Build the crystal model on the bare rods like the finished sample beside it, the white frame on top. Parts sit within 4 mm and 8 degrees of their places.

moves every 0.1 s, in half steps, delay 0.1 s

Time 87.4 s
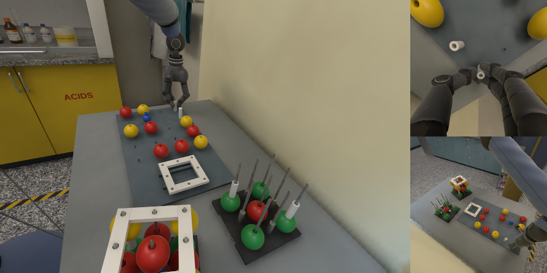C536 R477604456500600500404500529002t500486678i515510679m485511679e459482353

Rt500509497i500496498m500497498
R498496498i500496498
R498478498
R500456496
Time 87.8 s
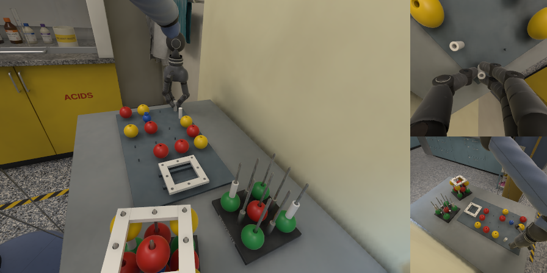C536 R477603455500600500404500529000t500488677i515510679m485512678e460482353

R505428484
R511412463
R528420428
R542444396e541458405
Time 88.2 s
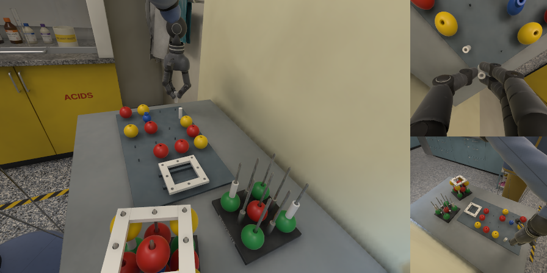C536 R479588450501600501404500529000t500488677i515510679m485512678e461473347

R552460377e543464390
R552466375e539470389
R550468376e535476389
R548468376e528474392
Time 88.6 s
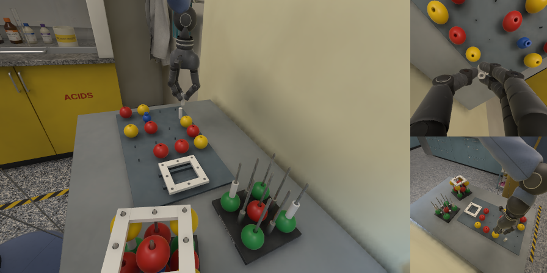C536 R490580425501600501404500529000t500488677i515510679m485512678e470464324

R549468378
R551470378
R551468380
R549470378e506480399
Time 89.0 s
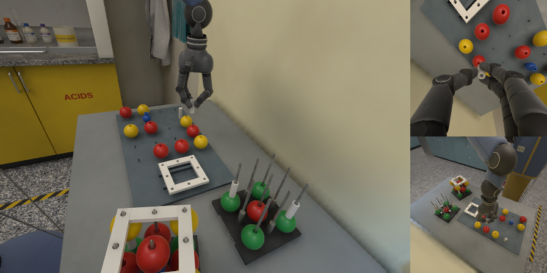C536 R501574399501600501404500529000t500488677i515510679m485512678e475458299

R549468380498498500500
R549466380
R549468380
R551468378e491486406
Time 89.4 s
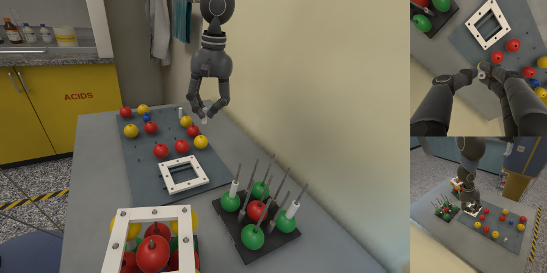C536 R512568373500600501404500528000t500488677i515510679m485512678e475454276

R551470378e487486411
R549468380e485490415
R549470380e486496421
R549470378e482494421
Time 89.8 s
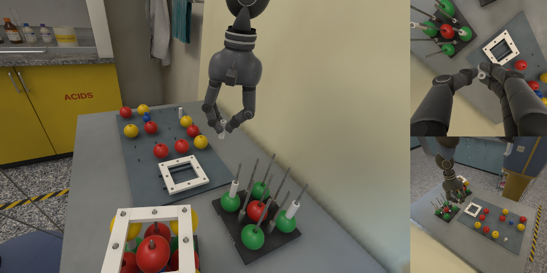C536 R523562347500600501404500528000t500488677i515510679m485512678e472451255

R548478376e482500425
R551482378e483504431
R551490380e485510437
R547494388e488512445
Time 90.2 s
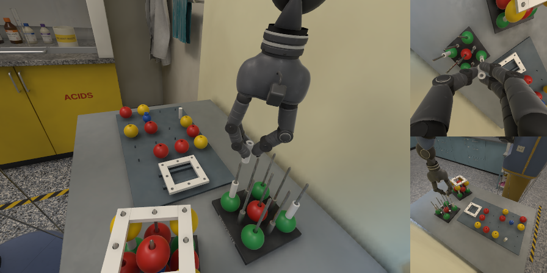C536 R534558320500600501404500528000t500488677i515510679m485512678e468450237

R535500411e491510461
R521500440
R510500469
R503498488
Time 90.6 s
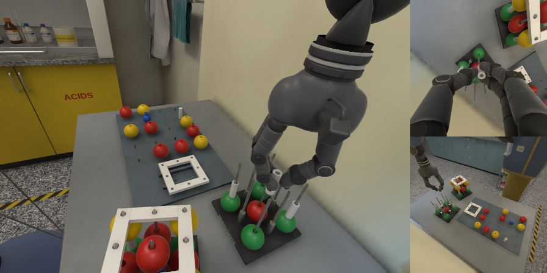C536 R542559303500600501404500528000t500488677i515510679m485512678e465451228

hold
R498496500
hold
hold
R496496500500498500500
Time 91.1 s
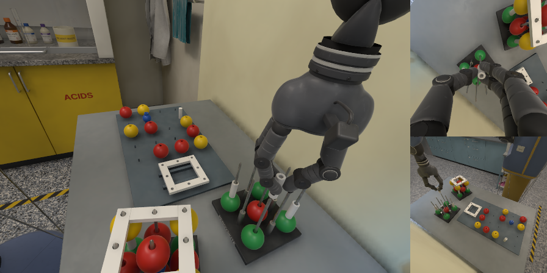C536 R542559302500600500404500528000t500488677i515510679m485512678e464451227

hold
R498498502500500500500
R498498502
R496498502
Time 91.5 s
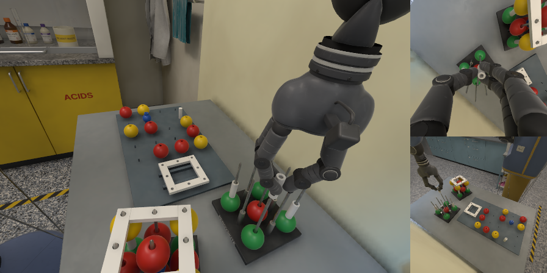C536 R542559302500600500404500527000t500488677i515510679m485512678e465451227

R494506502
R494516504500498502500
R496522504
R498524504
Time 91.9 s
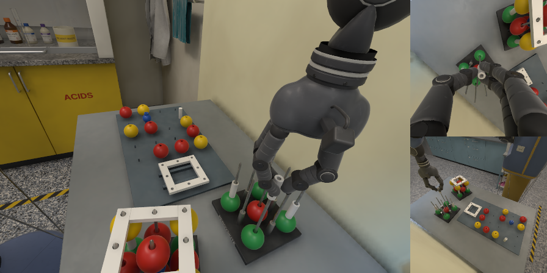C536 R542560302500600500404500527000t500488677i515510679m485512678e465452227

R498536502
R498552500
R496568500i500496498e516536505
R498576502t500505498m500497499
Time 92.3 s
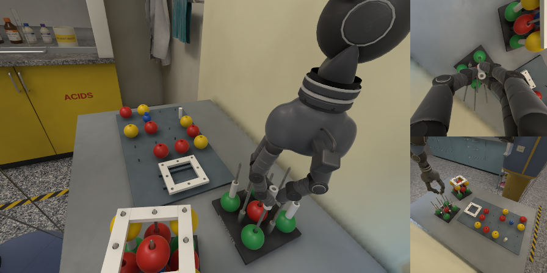C536 R542569303499600500404499527000t500488677i515510679m485512678e467457227

R498576502i500497498
R496570502
R496554502
R496538502i500496499
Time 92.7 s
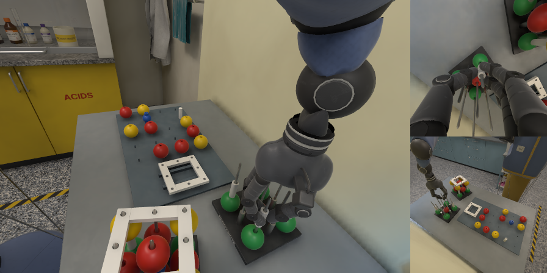C536 R542585303499600500404499527000t500488677i515511678m485512678e470464228

R496518502
hold
Rt500506497m500497498
Ri500495498m500496498
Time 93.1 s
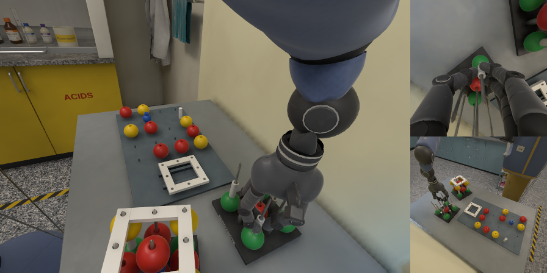C536 R542591303499600500404499527000t500488677i515511678m485511678e471467227

hold
R498496502t500502499i500499499m500500499
Rt500494500i500507500m500507500
R496494502t500488500i500511500m500511500
R496488502t500488500i500512500m500511501
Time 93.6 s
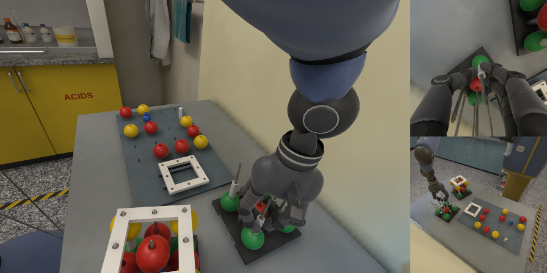C536 R542591303499600500404499527006t500485677i515513678m485514677e471468228

R496468500i500509500e498486506
R498444500t500497500i500503500m500502500e494474506
R498412502e488462503
R494396504e487456507
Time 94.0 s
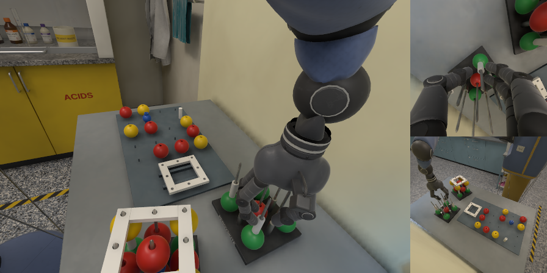C536 R542583303499600500404499527025t500476677i515523678m485523678e470464227

R488390521500504500500
R477400544498510500500
R466434579498516502500
R452468610498522502500e517486565
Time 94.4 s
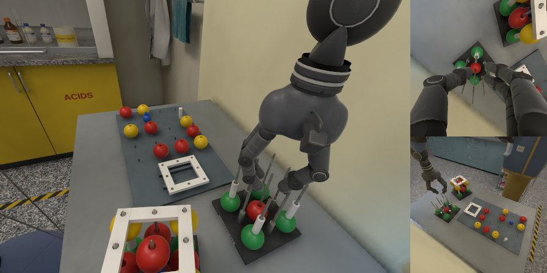C536 R539562309500600500405500531025t500475677i515523678m485522678e466454229

R448492624498524500500e518486577
R446500625500524500500e513476583
R443506623500524500500e514488581
R443510621500524500500e518504579
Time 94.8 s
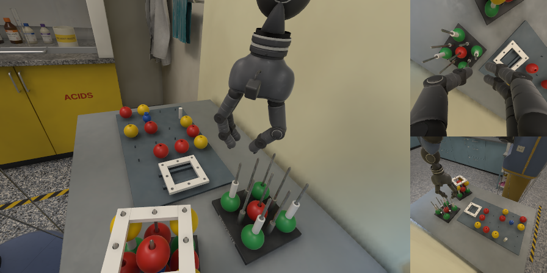C536 R529561334499600499412500547025t500475677i515523678m485522678e469449244

R445520621502526500500e522518580
R447524621502526500500e521524583
R447528619502524500500e521530587
R447532621502522500500e519534591
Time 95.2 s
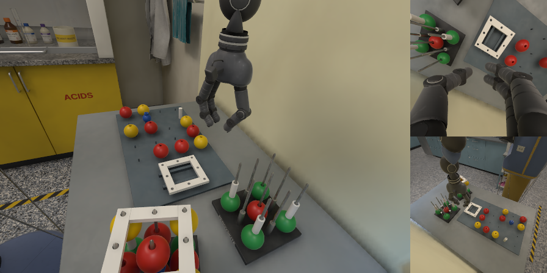C536 R518566359500600499422500563025t500475677i515523678m485522678e473450261

R447534619502524500500e518536595
R447536619500524500500e512534597
R447536619502524500500e508536602
R447536619502524500500
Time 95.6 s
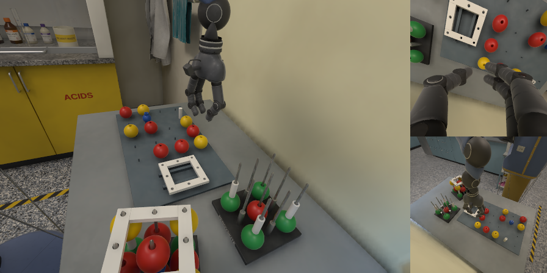C536 R508573384499600499434500575025t500475677i515523678m485522678e476456282

R447534617502524498500
R447534617500522498500e489528609
R447534619502522498500e477512616
R447534619502524500500e475522614
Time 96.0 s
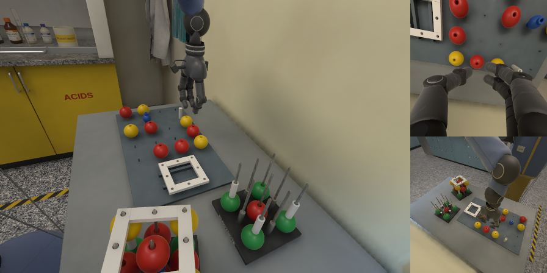C536 R497581409500600499448501586025t500475677i515523678m485522678e475462304

R449534612502524500500e478540604
R454532604502522498500e476544600
R464524581502516498500
R473514558502510500500
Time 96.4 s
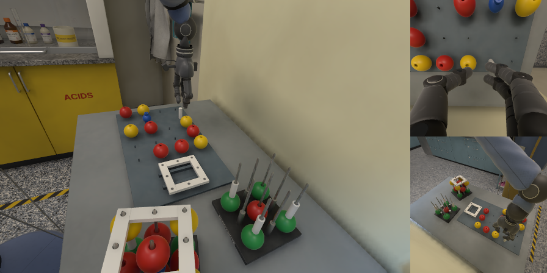C536 R487589432500600499464501593025t500475677i515523678m485522678e469468327

R484506531502506500500
R491502513
R496500502
R496498502
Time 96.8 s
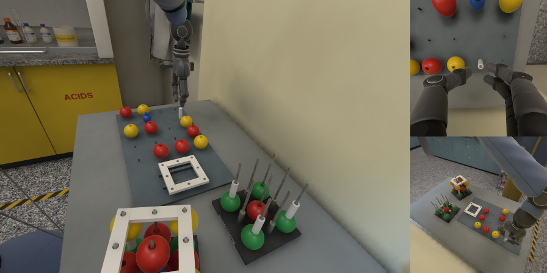C536 R485591438500600500467500594025t500475677i515523678m485522678e467471335

hold
hold
hold
R498514500500502500500
R498532500
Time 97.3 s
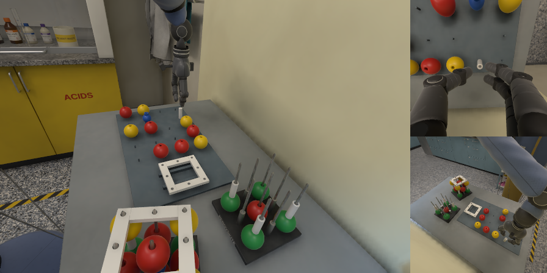C536 R485591439500600500467500594025t500475677i515523678m485522678e467471335

R498548500
R498548502500500498500
R496542500
R496528500
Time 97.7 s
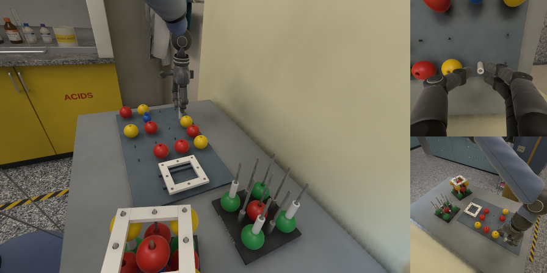C536 R485600438500600500468500595025t500475677i515523678m485522678e468477336

R496514500
hold
hold
hold
hold
